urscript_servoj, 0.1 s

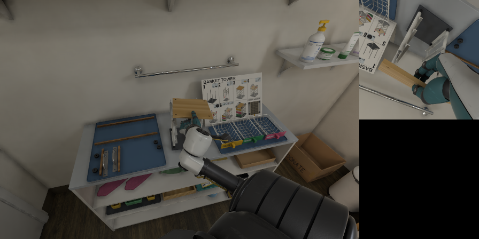R joints -16 34 124 -20 -67 -111, 407 -470 314, 73 -66 17, 20 -3 -98, 5, tips 17 44 123, 24 64 125, 6 65 125, -10 44 55, -22 42 50. Torso joints 458. Base. Head -43 43. Camera 50 -62 786, 53 -50 -68, -68 -73 0
servoj([-0.2863, 0.5937, 2.1648, -0.3537, -1.1760, -1.9430])
rq_move(241)
set_thumb([0.017, 0.044, 0.123])
set_index([0.024, 0.064, 0.125])
set_middle([0.006, 0.065, 0.125])
set_ring([-0.010, 0.044, 0.055])
set_little([-0.022, 0.042, 0.050])
set_torso([0.458])
set_base([0.000, 0.000, 0.0000])
set_head([-0.7510, 0.7500])

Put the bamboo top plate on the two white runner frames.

servoj([-0.2681, 0.6100, 2.1274, -0.3353, -1.1424, -1.9404])
rq_move(255)
set_thumb([0.018, 0.055, 0.118])
set_index([0.022, 0.058, 0.124])
set_middle([0.006, 0.062, 0.124])
set_ring([-0.011, 0.043, 0.056])
set_head([-0.7492, 0.7476])
